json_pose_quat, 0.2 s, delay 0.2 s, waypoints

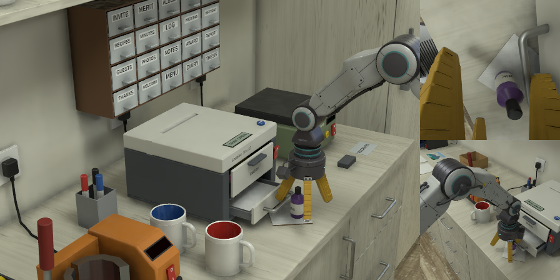R 552 -6 897, 0 0 -100, 100 0 0, 101. Camera -85 1383 1731, 50 -77 -39, -84 -54 -1
{"arm": {"position": [0.552, -0.006, 0.897], "rotation": [0.001, 0.706, 0.708, 0.000], "gripper": 0.101}}

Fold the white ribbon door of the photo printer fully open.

{"arm": {"position": [0.559, -0.007, 0.960], "rotation": [0.002, 0.705, 0.709, 0.000], "gripper": 0.100}}
